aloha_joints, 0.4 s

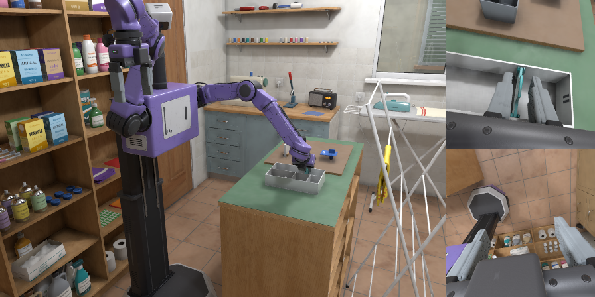R joints 161 -16 -68 84 70 -128 -16, 340 -467 534, 0 0 -100, 0 -100 0, 94. L joints 106 -2 9 62 94 83 110, 600 335 70, -3 74 -67, 100 3 -1, 25. Torso joints 824. Base. Camera 956 -1131 690, -45 83 -33, 88 47 -2
[1.845, -0.033, 0.161, 1.087, 1.646, 1.443, 1.916, 0.27, 2.808, -0.284, -1.183, 1.471, 1.222, -2.232, -0.271, 1.00, 0.824, 0.000, 0.000, 0.000]

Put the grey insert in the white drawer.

[1.892, -0.027, 0.164, 1.127, 1.647, 1.450, 1.909, 0.27, 2.809, -0.284, -1.184, 1.472, 1.222, -2.232, -0.273, 1.00, 0.824, 0.000, 0.000, 0.000]
